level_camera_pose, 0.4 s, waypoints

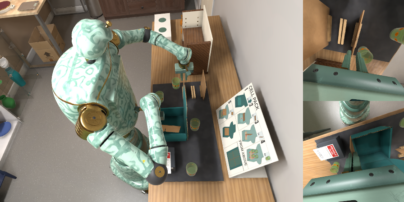R -78 947 516, 7 100 1, 7 -1 100, 2. L 92 1037 899, 1 100 -1, -100 1 1, 16. Base. Camera 1158, -10 81 58, 99 12 0
R480737379507600501507499600002 L523759475501600499400501501016 B500500500

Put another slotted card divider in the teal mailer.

R482744374520598499501500600000
